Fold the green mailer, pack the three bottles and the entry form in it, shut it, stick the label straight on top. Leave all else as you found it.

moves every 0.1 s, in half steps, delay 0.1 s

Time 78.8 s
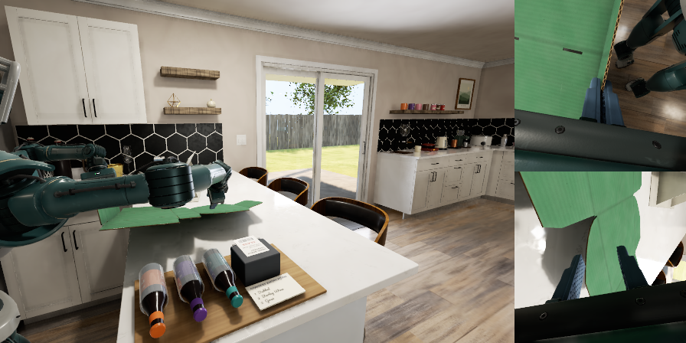C511 R449573476469568566471427562044e453528365 L351571466534585460412513455003e259528498

R507530498532502519500
R512540493537504523500
R511536497539504523500
R509540507540504521500
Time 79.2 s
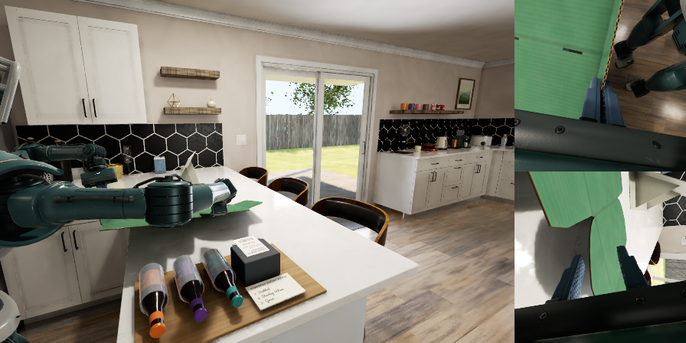C511 R451578476462548579483413545044e453535361 L352571466533585460412513455003e259528498

R501544519536502520500
R488544542523502513500
R474540563511502505500
R466530571504500501500
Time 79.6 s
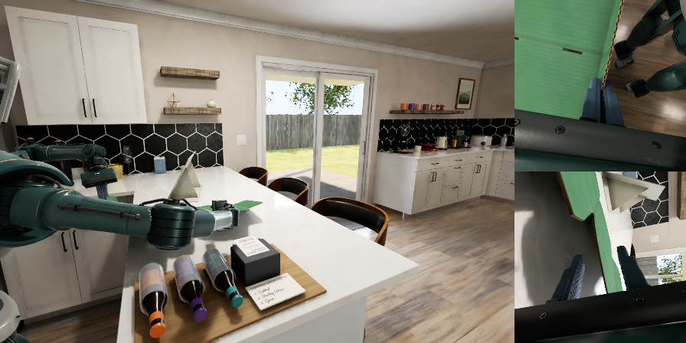C511 R450587482459525588495403526044e453548363 L352571466533585460412513455003e259528498

R469520566
R473518561e494512559
R476516558500502500460
R484510537500500500460
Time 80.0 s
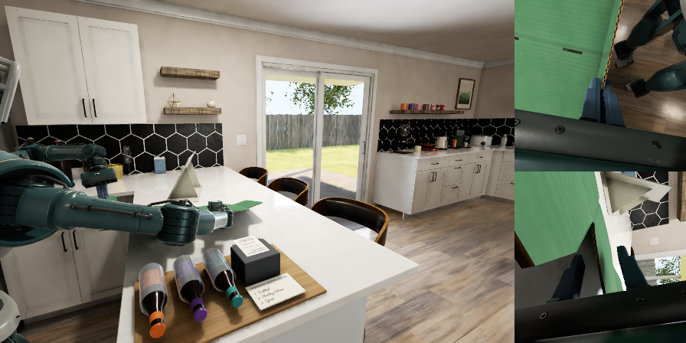C511 R443592496459524588496403525044e451553376 L351571466533585459412513455003e259528498

R494504513500500500460
R500500500500500500466
hold
hold
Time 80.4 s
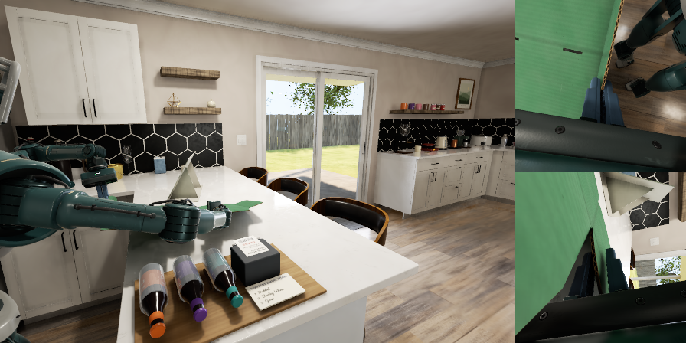C511 R442593499459524588496403525012e451554380 L351571466534585460412513455003e259528498

hold
hold
hold
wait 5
R497484503509496482500 L501508496500502500500
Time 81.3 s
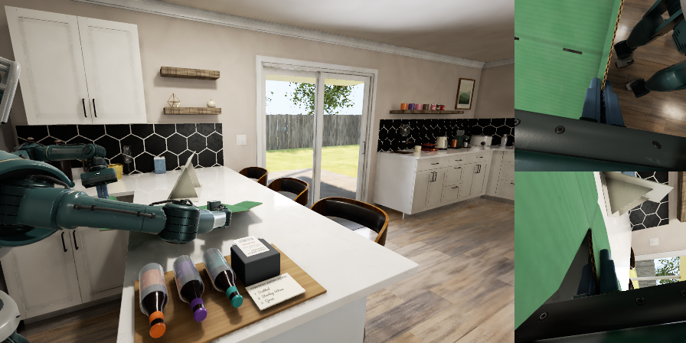C511 R441592499459524588496403524002e451554380 L351571466534585460412513455003e259528498

R493468504521490462500 L502520492502502501500
R487462503529488454500 L504530487506500502500
R484470498531490457500 L502534484513500499500
R479476492533490457500 L503540482516498496500
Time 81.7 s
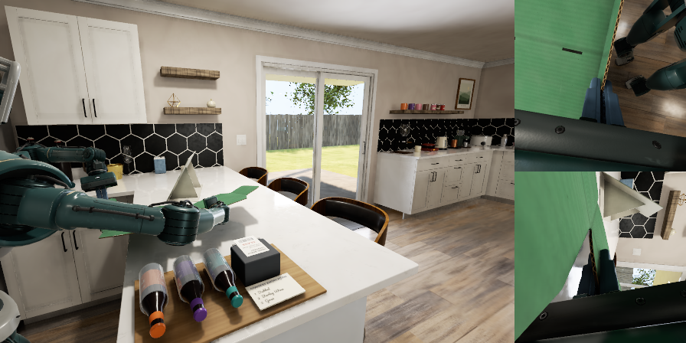C511 R440587499459520589472404508002e451554379 L352576464532587462411513455003e260529499

R476482489535490456500 L505546481518498495500
R471488486536490458500 L508548479520496495500e522494502
R467496485536488460500 L513550477521494493500
R463496484536486460500 L517546476521490493500
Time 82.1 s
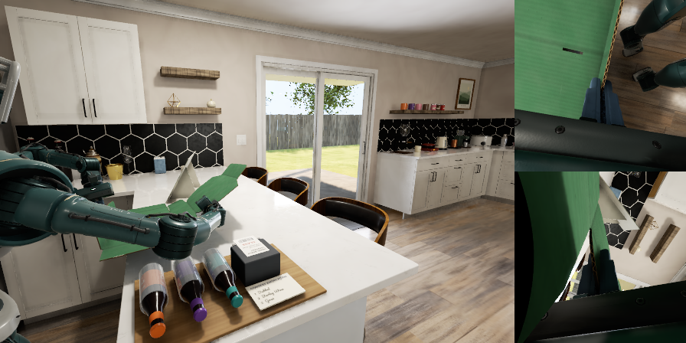C511 R436583497457510590445418483002e450560374 L352587460533591473412518456003e263529499

R458494486534484460500 L521540475519488493500
R455492490532482459500 L525530476517486492500
R455490492532478459500e495512509 L528524474515482492500
R454486495530476460500 L532512476510480492500
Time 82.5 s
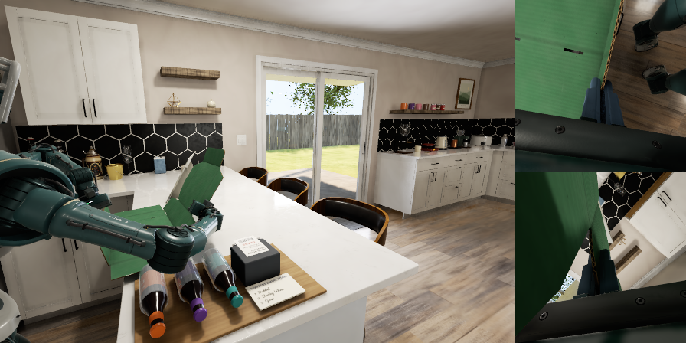C511 R429581494449501586428444458002e447567372 L356595454537592487417526450003e272529500

R453482497528476460500 L536504477508478494500
R452482495529476462500 L539498480505478495500
R453488489529476462500 L539496480505478495500e568494488
R457496482528474460500 L546494475502476492500
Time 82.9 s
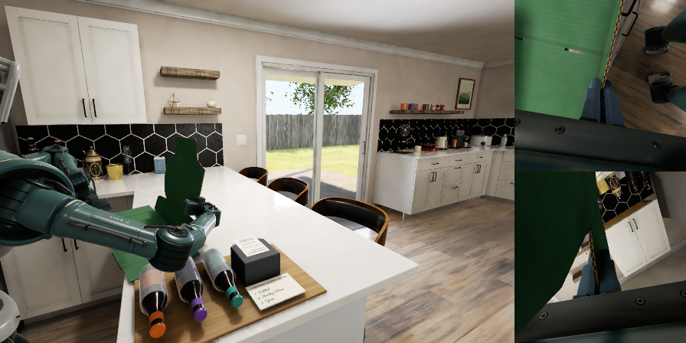C511 R419577493436497577426477437002e447568376 L361597450538593497426528438003e284530500

R460498479530474460500 L551494475503476490500
R463502477531474463500 L546496475503476490500
R462506473532476465500 L545496479504476493500
R467512470536478468500 L542498483502478494500
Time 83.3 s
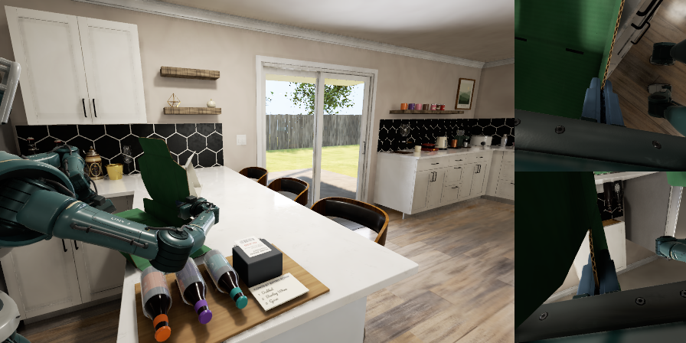C511 R411577489423498564436513424002e445570378 L369597445541591506439532428003e297530497

R470520465536480468500 L542498483499480496500
R475524464538480469500 L542496485499480496500
R480524467533482472500e498502499 L539496486499482496500
R500510494505490489500 L528496489497488497500
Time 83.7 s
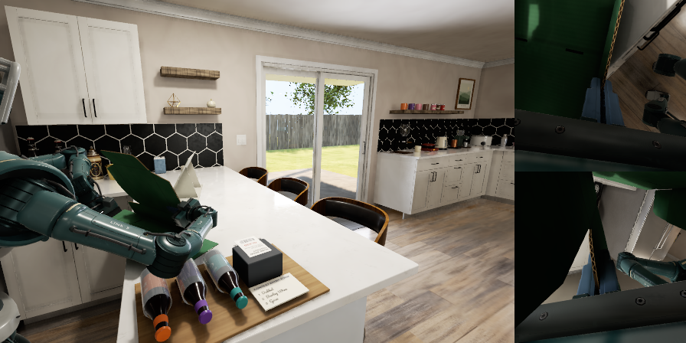C511 R404581482414497551454547425002e443574379 L376597443539591514451533419003e308531493

R518492524475496508500 L518498495494496498500
R531486544455500519500 L511500497494500498500
R536486551450502522500 L509502498494502498500
R537492554448504523500 L507504498494502500500
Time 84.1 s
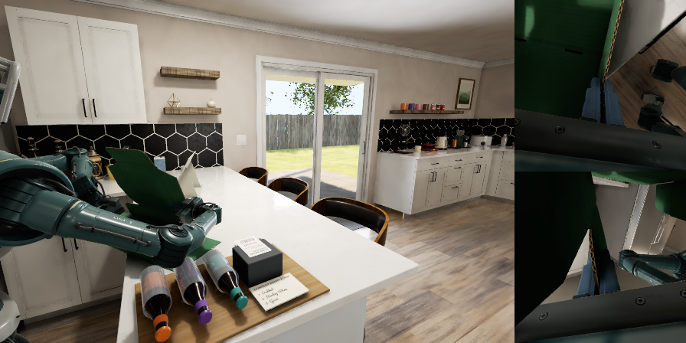C511 R407579488412498547455531416002e443572386 L378597443538591513454531417003e311532492

R536498551450504522500 L507506498
R526500534467504514500
hold
hold
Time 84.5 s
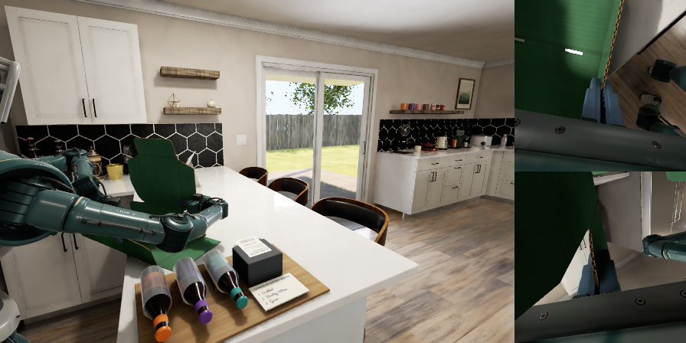C511 R411578496412498548452502412002e440569397 L378598443538592511454530416003e310533492

hold
R494506507 L493502502
R484506514 L483502508500500500525
R484504512 L483502510
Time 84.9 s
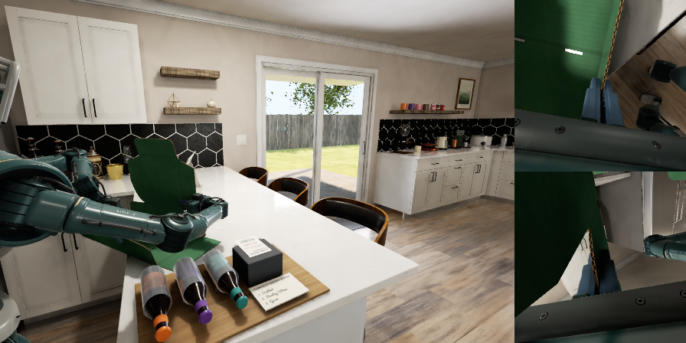C511 R411578497412499548452502412002e440569397 L378598443539591511454530416003e309533493

R490504508 L490500508
hold
hold
hold
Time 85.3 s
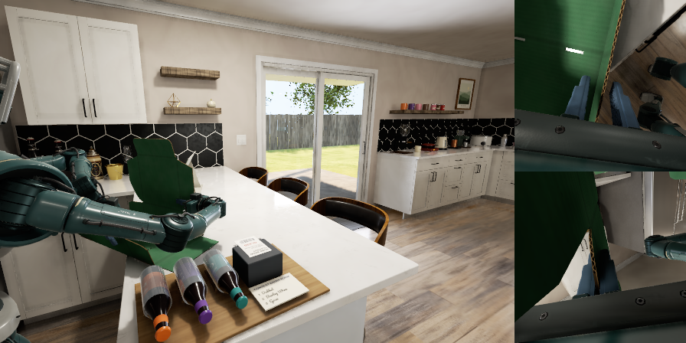C511 R409578498412499548452502412002e440569398 L376598444538592512454530416028e307533494

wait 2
L496494501
L476456506496494501500
L450416517492484500500
L431414547484464500500
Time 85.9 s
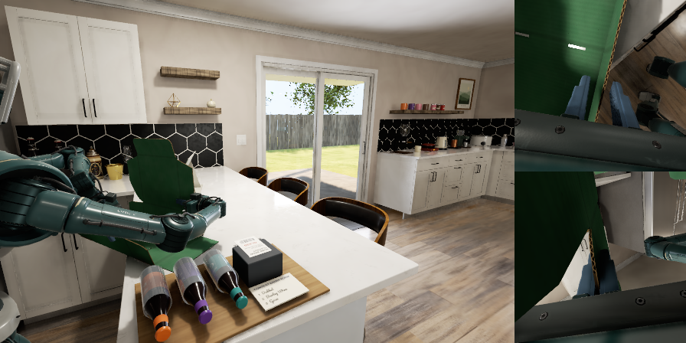C511 R409578498412499548452502412002e440569398 L373592445537592511456528414028e305531495

L421436576475448501500e372474527
L417448591470438502500
L418452596468434502472
L418460596468434504500
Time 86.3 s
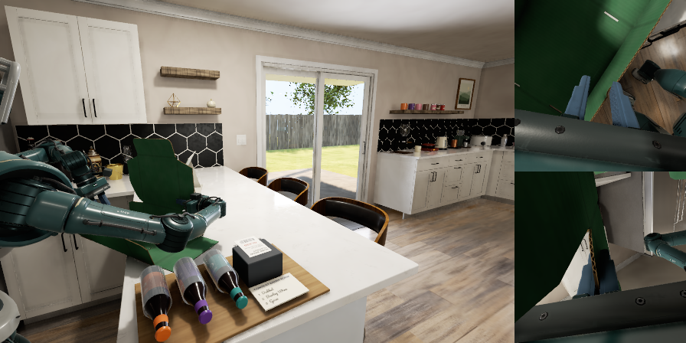C511 R409578498412499548452502412002e440569398 L356578460534594508491511401028e280525500

L415470597465434505500
L415482597463434504500
L418492596461434506500
L418496596459434505500e403516461
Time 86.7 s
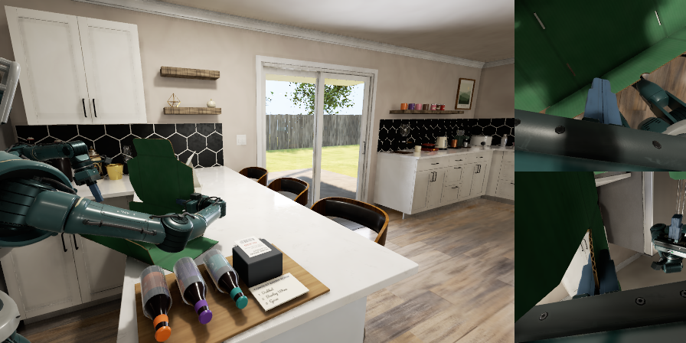C511 R409578498412499548452502412002e440569398 L338572479531595499538486408000e251529496

L418498596459434505500e416514460
L418498596461434506500e435514463
L426498589463440506500e452510470
L454498556476462504500
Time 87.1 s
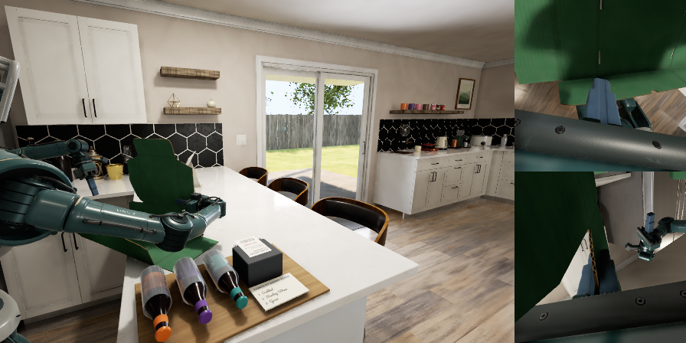C511 R409578498412499548452502412002e440569398 L320572499532594485575465444000e233532488

L483498522491486502500
hold
hold
hold
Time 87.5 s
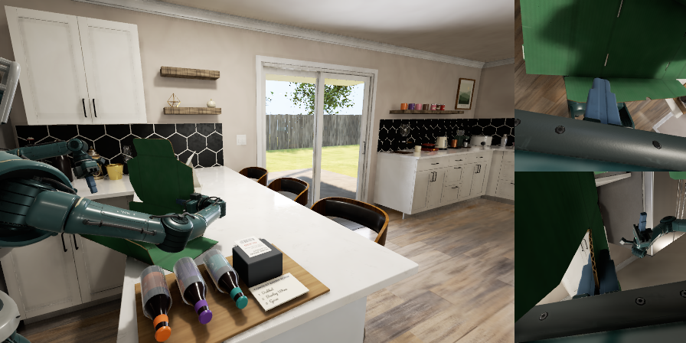C511 R409578498412499548452502412002e440569398 L316571504533593482581462455000e230533486

hold
L521518545497500489500
L540536590492500477500
L550546613489500472500
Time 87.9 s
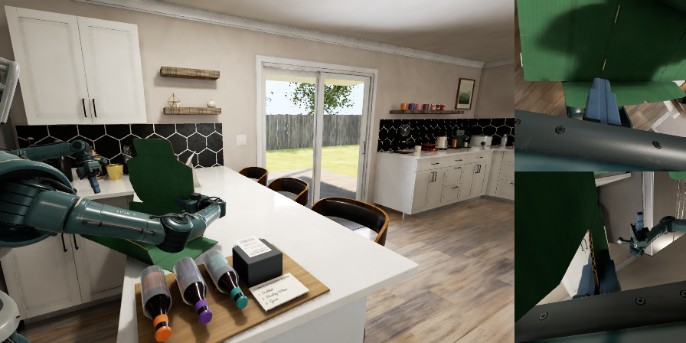C511 R409578498412499548452502412002e440569398 L319573510538591480579458456000e231533486

L550544613492500471500
L550542613492500471500e571532534
L548542611492500471500e582530533
L544538597493500473500
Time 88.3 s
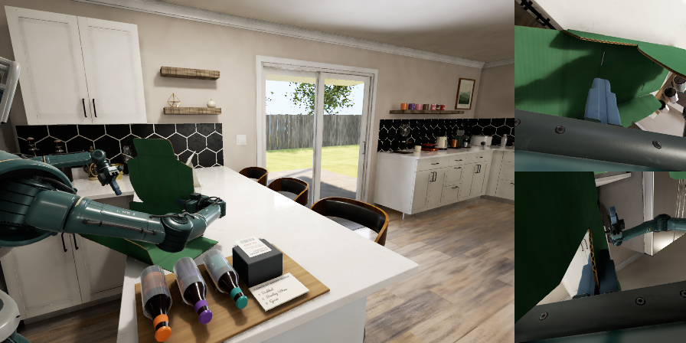C511 R409578498412499548452502412002e440569398 L328582533555579473568439459000e243540494

L538534581496500478500
L535532568497500482500
L546552536497498487500
L558576499498498491500
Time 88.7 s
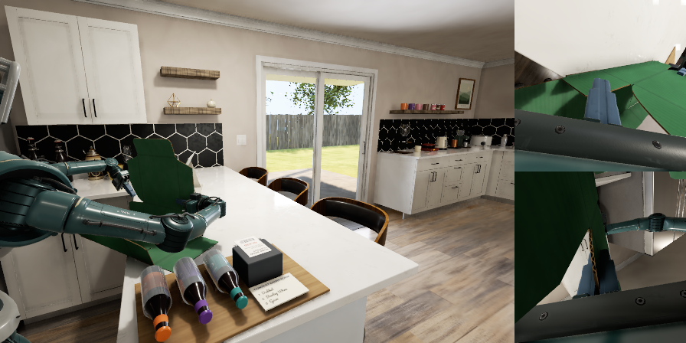C511 R409578498412499548452502412002e440569398 L336590549566569470558428462000e263546499

L530564467
L483526450503500497500e419508486
L450500441506498500500
L460496427514498502500
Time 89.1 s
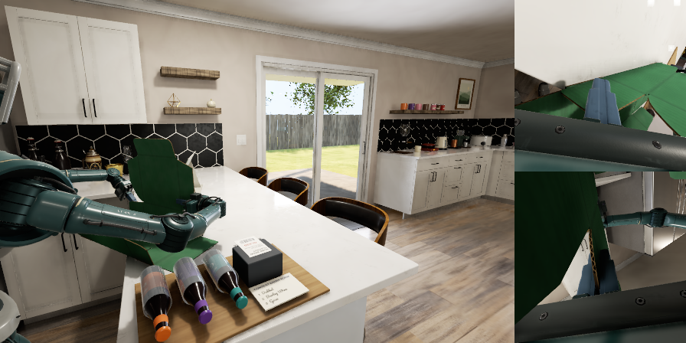C511 R409578498412499548452502412002e440569398 L339600542568567471556427461000e262553498

L475498416520498503500
L496498408526498503500
L518500403532496503500
L546500407536496504500
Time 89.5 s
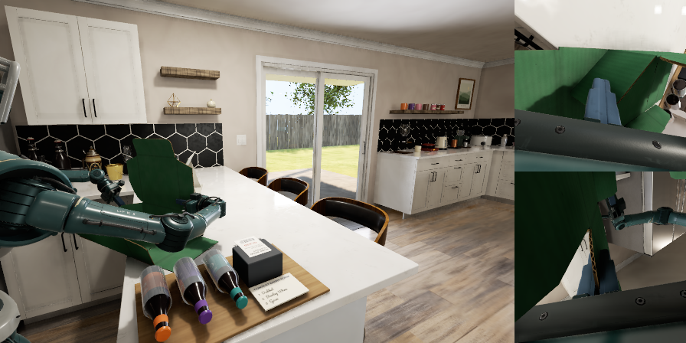C511 R409578498412499548452502412002e440569399 L336600524567573484559436451000e240549491

L570498420538494504500
L587498441538494504500
L601500466536492504500e583496537
L608500499530490504500e607502540
